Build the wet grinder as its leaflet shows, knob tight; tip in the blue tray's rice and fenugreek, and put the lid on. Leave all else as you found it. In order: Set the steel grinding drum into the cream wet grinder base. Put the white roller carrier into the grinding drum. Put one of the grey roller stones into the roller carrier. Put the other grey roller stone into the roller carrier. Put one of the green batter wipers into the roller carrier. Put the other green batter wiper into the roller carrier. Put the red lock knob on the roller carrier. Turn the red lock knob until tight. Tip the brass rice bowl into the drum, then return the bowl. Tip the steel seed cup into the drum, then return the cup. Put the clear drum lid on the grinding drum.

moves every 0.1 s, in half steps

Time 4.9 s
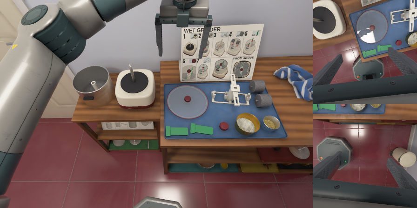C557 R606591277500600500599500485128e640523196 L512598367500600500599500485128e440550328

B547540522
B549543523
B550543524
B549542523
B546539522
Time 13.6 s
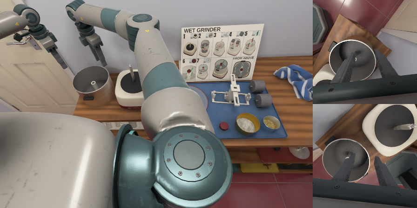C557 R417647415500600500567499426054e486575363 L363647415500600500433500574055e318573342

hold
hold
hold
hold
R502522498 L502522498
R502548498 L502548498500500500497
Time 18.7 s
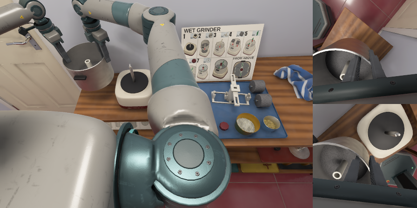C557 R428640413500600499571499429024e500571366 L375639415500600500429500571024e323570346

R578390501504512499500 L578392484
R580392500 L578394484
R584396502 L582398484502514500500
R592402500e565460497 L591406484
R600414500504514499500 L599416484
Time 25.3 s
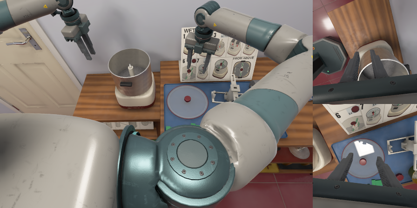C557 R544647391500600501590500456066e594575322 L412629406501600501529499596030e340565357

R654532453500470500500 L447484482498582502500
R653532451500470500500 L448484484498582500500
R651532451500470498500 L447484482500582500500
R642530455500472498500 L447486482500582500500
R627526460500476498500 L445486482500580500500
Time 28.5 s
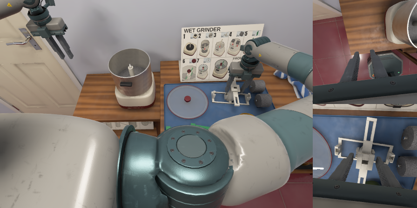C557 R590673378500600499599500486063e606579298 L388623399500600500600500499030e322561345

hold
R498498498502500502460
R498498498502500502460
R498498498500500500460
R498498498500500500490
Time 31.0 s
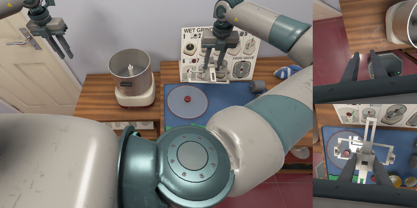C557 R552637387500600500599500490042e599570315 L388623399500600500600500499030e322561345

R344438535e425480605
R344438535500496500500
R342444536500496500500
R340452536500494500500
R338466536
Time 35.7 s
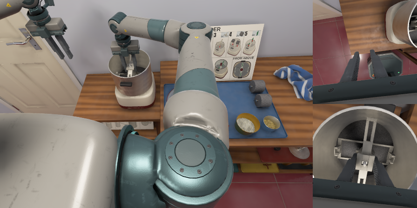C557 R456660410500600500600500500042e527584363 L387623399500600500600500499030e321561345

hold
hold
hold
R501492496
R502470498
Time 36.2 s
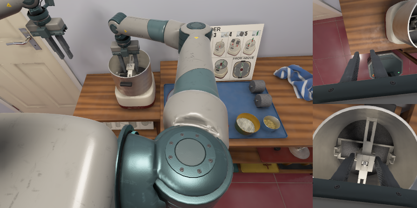C557 R456660410500600500600500500058e526584363 L387623399500600500600500499030e321561345

R504440497
R505398497
R517372493500502500508
R556384483500514500500
R600418472500526500507
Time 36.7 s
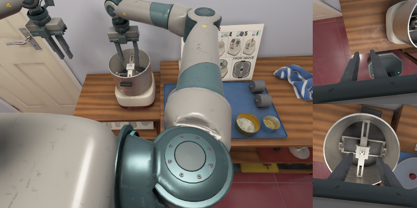C557 R460640409500600501600500496073e531574363 L387623399500600500600500499030e321561345

R640458464498538500500
R657482458498542500508
R663494457498544500500
R664502455498542500500
R662510455498542500500
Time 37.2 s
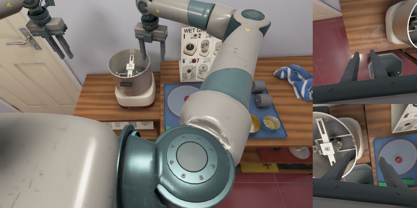C557 R492637401499600501595501467081e559572353 L388623399500600500600500499030e321561345

R662516455498542498500
R660524456498542498500
R660528456500542498500
R658532456500542500500
R658532456500542500500
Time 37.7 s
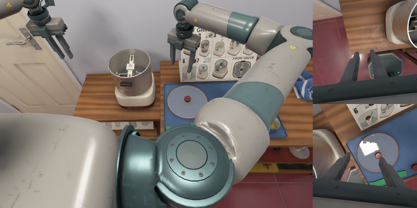C557 R525642393499600500581501441081e583574334 L388623399500600500600500499030e321561345

R659532458500542500500
R659532458498542498500e575498404
R657532458500542498500
R657532458500542498500
R657532456500542500500
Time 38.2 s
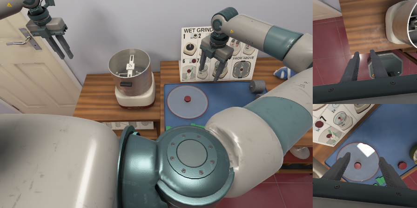C557 R558650385500600500559500419081e600574313 L388623399500600500600500499030e322561345

R658534456500542500500
R658532456500542500500
R657534456500542498500
R657532458500542498500
R657532458500542498500
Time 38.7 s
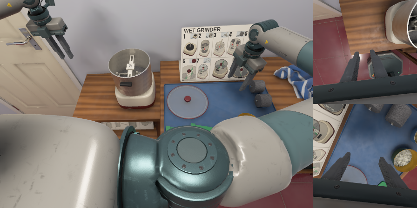C557 R590657377499600500533500405081e608574296 L388623399500600500600500499030e322561345

R657530458502542498500
R655530459502540498500
R643528459502538498500e509496472
R627526464500534498500
R602520469500528498500
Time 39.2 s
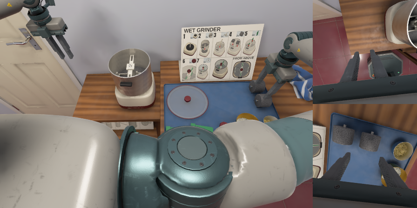C557 R621663369499600500506500400081e611574287 L388623399500600500600500499030e322561345

R575514479500520498500
R544506487502512498500
hold
hold
hold
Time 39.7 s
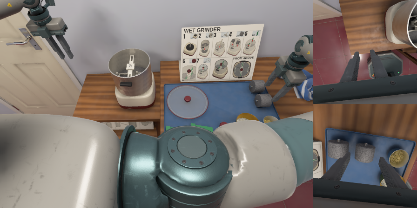C557 R628665367500600500499500400081e611574286 L388623399500600500600500499030e322561345

R497498496500500500500
hold
hold
R498520498
R496542499
R494562499
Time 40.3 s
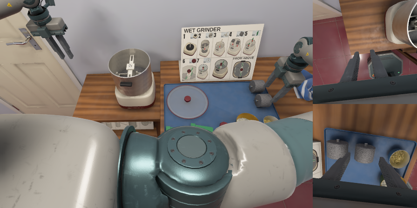C557 R628668367500600500498500400081e611575287 L388623399500600500600500499030e322561345

R496568499
R498560498
R498550498
R496542499
R495536497
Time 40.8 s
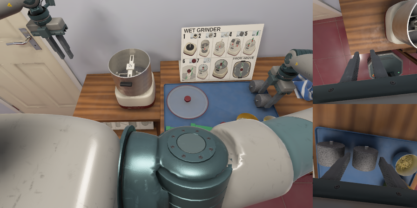C557 R628681367500600500499500400081e609580290 L388623399500600500600500499030e322561345

R497524496
hold
hold
R498498498500500500460
R498498498500500500460
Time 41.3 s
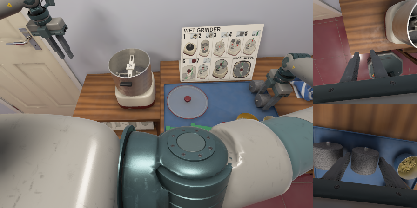C557 R628684367500600500499500400069e609581291 L388623399500600500600500499030e322561345

R498498498500500500460
R498498498500500500490
R498498498500500500490
R498498498500500500490
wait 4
R498470498
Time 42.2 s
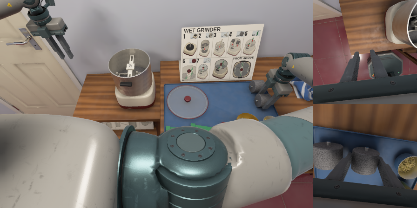C557 R628684367500600500499500400069e608581291 L388623399500600500600500499030e322561345

R498440498
R494394499
R480362502
R441368510
R398396520
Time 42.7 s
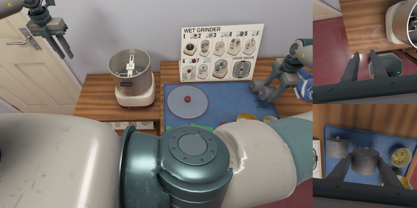C557 R625666367500600500498500400069e611575286 L388623399500600500600500499030e321561345

R364428531e496484521
R348448534e491490536
R340454536
R338456534
R338458534
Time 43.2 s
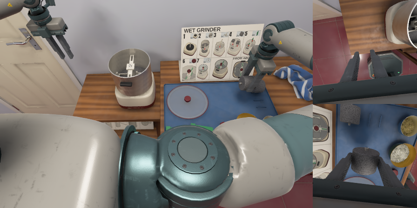C557 R595655375500600500498500400069e610572291 L388623399500600500600500499030e322561345

R340458534
R340460536
R338458536
R338458536e452500597
R338458535e445500601
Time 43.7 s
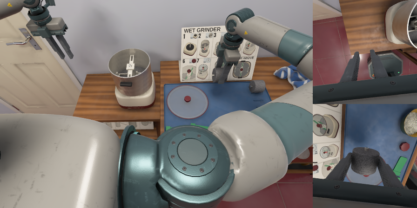C557 R563647382500600500498500400069e603574307 L388623399500600500600500499030e322561345

R340458534500498500500e437498604
R341458532e428498608
R340458534e422498607
R340458534e413496607
R340458534e407492604
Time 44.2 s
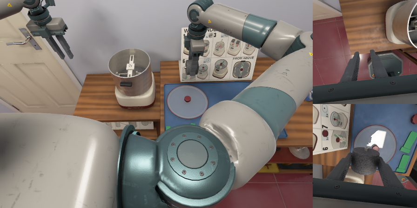C557 R534641389500600499499499400069e589573328 L388623399500600500600500499030e322561345

R342460534e398490602
R340464534e391492597
R340470534e382496593
R338478535e373496589
R338484535e367494582
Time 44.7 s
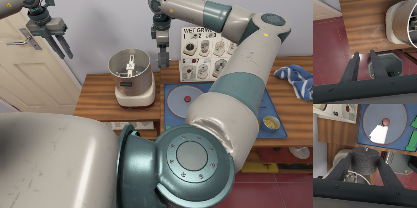C557 R497634398500600499499499400069e566572348 L388623399500600500600500499030e322561345

R338490535
R340492534
R340496534502498502500
R342498534
R349500532
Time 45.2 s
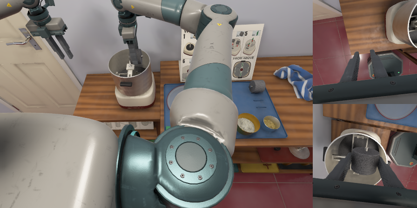C557 R464634405500600499500499400069e537571362 L388623399500600500600500499030e321561345

R365500529
R391500524
R418498518
R453496509
R480496504
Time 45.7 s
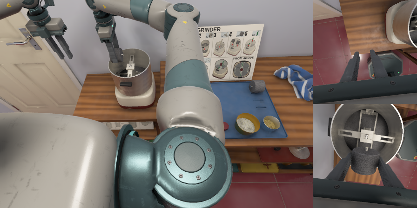C557 R442635410500600499500499400069e514571366 L387623399500600500600500499030e322561345

hold
hold
hold
hold
R504506497
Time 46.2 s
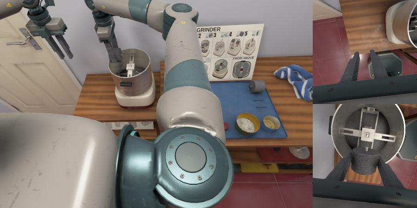C557 R441635411500600500500500400069e514571366 L388623399500600500600500499030e322561345

R506522499
R506548499
R506568499
R504582497
R501586496
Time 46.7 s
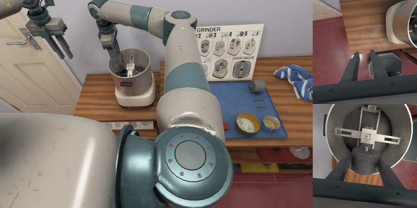C557 R442646411500600500500500400069e514577365 L387623399500600500600500499030e321561345

R501586496
R502584498500500500500
R504572497
R502556498
R502542498
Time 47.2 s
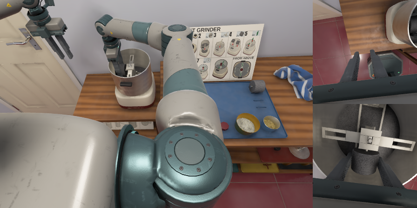C557 R441663411500600499500499400069e512586364 L387623399500600500600500499030e321561345

R501530496
R501526496
R504522497
R502522498
R502522498
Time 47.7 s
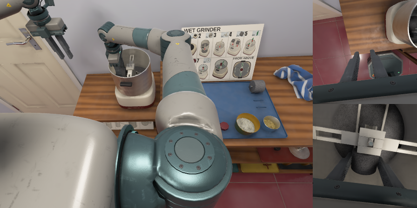C557 R442670411500600499500499400069e511590363 L387623399500600500600500499030e321561345

hold
hold
hold
hold
R504506497500500500513
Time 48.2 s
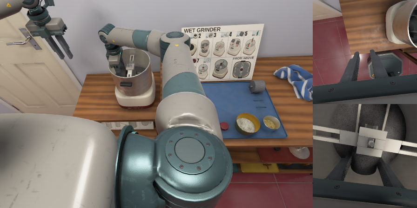C557 R441672411500600500500500400069e511591363 L387623399500600500600500499030e322561345

hold
hold
hold
R502492498
R502468498
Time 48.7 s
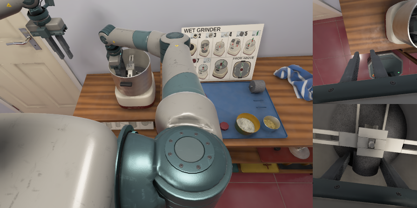C557 R441673411500600500500500400082e511591363 L387623399500600500600500499030e322561345

R502434498
R502390498
R504358497
R513340495
R533344493
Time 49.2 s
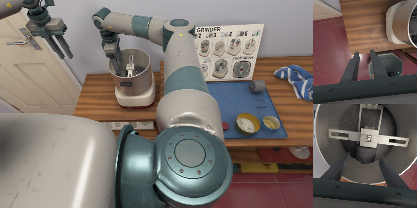C557 R441655411500600500500500400082e514580365 L387623399500600500600500499030e322561345

R579384488498500500500
R625432483
R659472480
R673490478
R675496477
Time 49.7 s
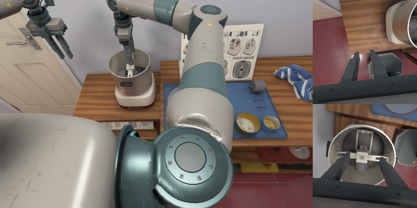C557 R465636408500600500500500400082e537572362 L388623399500600500600500499030e322561345

R675500475
R675502477
R675506477
R675512477
R673520478
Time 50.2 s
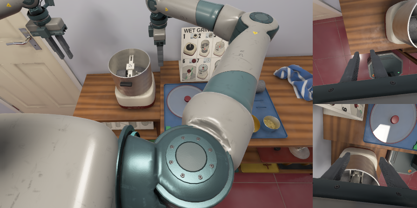C557 R497637405499600500500500400082e566572348 L388623399500600500600500499030e321561345

R671526478500502498500
R669532478
R669534478
R669536478
R669536478
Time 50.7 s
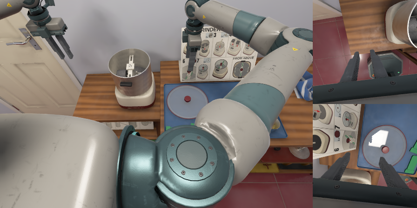C557 R533643401500600500499500400082e586575331 L388623399500600500600500499030e321561345

R669536476
R669536478
R669534478e546500434
R669536478
R669534478
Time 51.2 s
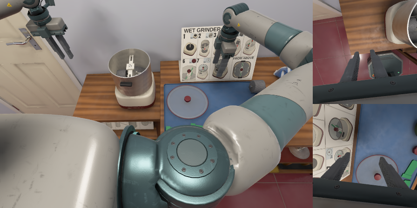C557 R571652396500600499499499400082e598576316 L388623399500600500600500499030e322561345

R667534479
R667534477
R667534479502502500500
R667534477
R655532479
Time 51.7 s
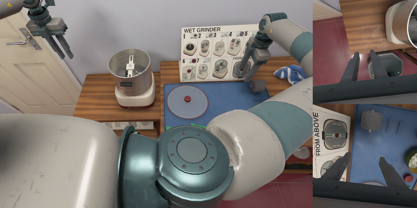C557 R602659393499600499499499400082e602577308 L388623399500600500600500499030e322561345

R639530482
R609524486
R582516490
R547506493501500496500
hold
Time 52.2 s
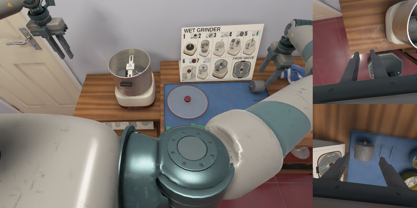C557 R628665390499600500498500400082e600580311 L388623399500600500600500499030e322561345

R504498497
hold
hold
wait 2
R496496499
R494496499
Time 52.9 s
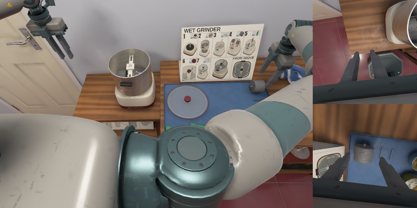C557 R629665390500600500499500400082e600580311 L388623399500600500600500499030e322561345

hold
hold
hold
R494516501500500500497
R493538504
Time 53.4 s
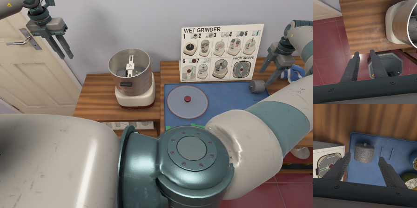C557 R629666390500600500498500400079e600580311 L388623399500600500600500499030e322561345

R491560504
R494568501
R496564499
R498554498
R497544496
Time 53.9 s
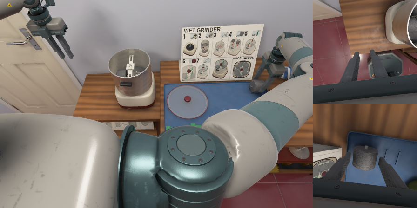C557 R628680391500600500499500400079e596587315 L388623399500600500600500499030e322561345

R498536498
R497524496
hold
hold
R497496496500500500460
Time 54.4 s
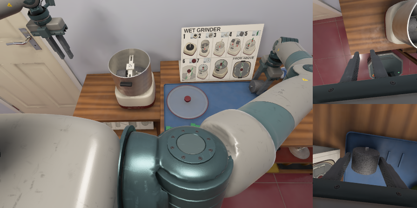C557 R628684391500600500499500400077e594590316 L388623399500600500600500499030e322561345

R497496496500500500460
R498496498500500500460
R498498498500500500490
R498498498500500500490
R498498498502500500490
hold
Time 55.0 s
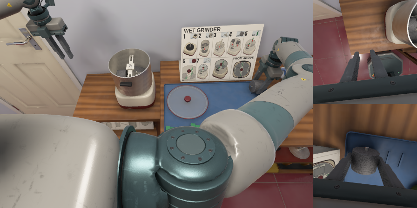C557 R628684391500600500499500400069e594590317 L388623399500600500600500499030e322561345

hold
R498498498500500500500
hold
hold
hold
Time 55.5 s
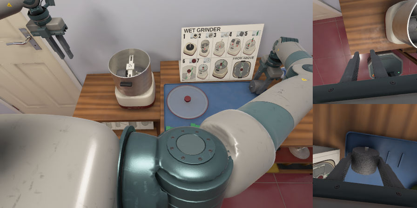C557 R628684391500600500499500400069e594590317 L388623399500600500600500499030e322561345

hold
R497470496
R489442498
R456414503
R412402507e531446469
R372412511e522454479
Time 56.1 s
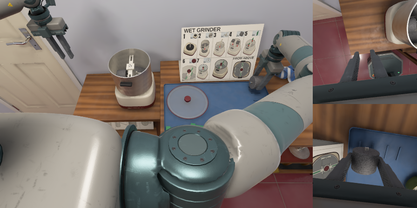C557 R623674392500600500498500400069e599584312 L388623399500600500600500499030e321561345

R352426515e509466496
R342438517e499476506
R341442520
R340442518
R340440518
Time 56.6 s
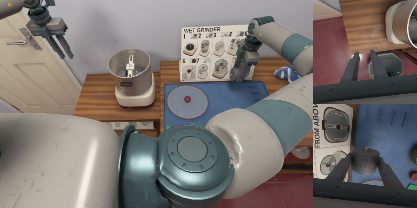C557 R592662395501600500499500400069e600578311 L388623399500600500600500499030e322561345

R338440518
R336440518
R338442518
R339442520e451488571
R338442518500498502500e445488574
